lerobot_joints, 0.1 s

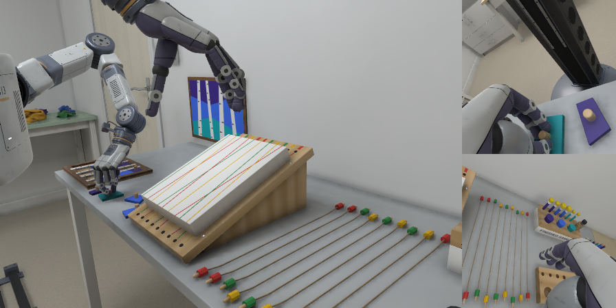R joints -2 115 19 111 102 -62 30, 489 -388 331, 0 0 -100, 100 0 0, 96, tips 15 -12 123, 21 106 124, 4 106 125, -13 107 122, -28 104 102. L joints -62 132 30 128 133 -42 -100, 289 186 24, 0 0 -100, 71 71 0, 6, tips 15 -36 125, 24 -57 125, 7 -56 126, -10 -40 66, -22 -39 60. Torso joints 618. Base. Camera 423 -898 397, 21 94 -27, 97 -24 -5
{"right_j1.pos": -1.7, "right_j2.pos": 115.1, "right_j3.pos": 18.5, "right_j4.pos": 110.8, "right_j5.pos": 101.7, "right_j6.pos": -62.5, "right_j7.pos": 30.2, "right_grip.pos": 100, "right_thumb_x.pos": 15.0, "right_thumb_y.pos": -12.0, "right_thumb_z.pos": 123.1, "right_index_x.pos": 21.1, "right_index_y.pos": 105.6, "right_index_z.pos": 124.2, "right_middle_x.pos": 4.0, "right_middle_y.pos": 106.3, "right_middle_z.pos": 125.3, "right_ring_x.pos": -12.5, "right_ring_y.pos": 106.7, "right_ring_z.pos": 121.6, "right_little_x.pos": -28.1, "right_little_y.pos": 104.4, "right_little_z.pos": 102.2, "left_j1.pos": -62.2, "left_j2.pos": 131.9, "left_j3.pos": 30.0, "left_j4.pos": 127.7, "left_j5.pos": 133.4, "left_j6.pos": -42.4, "left_j7.pos": -99.9, "left_grip.pos": 6, "left_thumb_x.pos": 14.9, "left_thumb_y.pos": -35.9, "left_thumb_z.pos": 124.9, "left_index_x.pos": 23.6, "left_index_y.pos": -57.5, "left_index_z.pos": 125.5, "left_middle_x.pos": 6.6, "left_middle_y.pos": -56.4, "left_middle_z.pos": 126.1, "left_ring_x.pos": -9.7, "left_ring_y.pos": -40.1, "left_ring_z.pos": 66.4, "left_little_x.pos": -21.6, "left_little_y.pos": -38.9, "left_little_z.pos": 60.1, "t1.pos": 617.6, "forward.pos": 0.0, "left.pos": 0.0, "turn_left.pos": 0.0}

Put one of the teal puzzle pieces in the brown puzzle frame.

{"right_j1.pos": -1.7, "right_j2.pos": 115.1, "right_j3.pos": 18.5, "right_j4.pos": 110.8, "right_j5.pos": 101.7, "right_j6.pos": -62.5, "right_j7.pos": 30.2, "right_grip.pos": 100, "right_thumb_x.pos": 14.9, "right_thumb_y.pos": -12.0, "right_thumb_z.pos": 123.1, "right_index_x.pos": 21.1, "right_index_y.pos": 105.6, "right_index_z.pos": 124.3, "right_middle_x.pos": 3.9, "right_middle_y.pos": 106.3, "right_middle_z.pos": 125.3, "right_ring_x.pos": -12.6, "right_ring_y.pos": 106.7, "right_ring_z.pos": 121.6, "right_little_x.pos": -28.1, "right_little_y.pos": 104.3, "right_little_z.pos": 102.2, "left_j1.pos": -62.0, "left_j2.pos": 131.8, "left_j3.pos": 30.0, "left_j4.pos": 127.8, "left_j5.pos": 133.5, "left_j6.pos": -42.6, "left_j7.pos": -99.9, "left_grip.pos": 3, "left_thumb_x.pos": 14.9, "left_thumb_y.pos": -38.3, "left_thumb_z.pos": 124.5, "left_index_x.pos": 23.5, "left_index_y.pos": -56.8, "left_index_z.pos": 125.4, "left_middle_x.pos": 6.6, "left_middle_y.pos": -54.6, "left_middle_z.pos": 125.6, "left_ring_x.pos": -9.7, "left_ring_y.pos": -40.1, "left_ring_z.pos": 66.6, "left_little_x.pos": -21.4, "left_little_y.pos": -39.0, "left_little_z.pos": 60.4, "t1.pos": 617.6, "forward.pos": -0.1, "left.pos": 0.1, "turn_left.pos": 0.0}
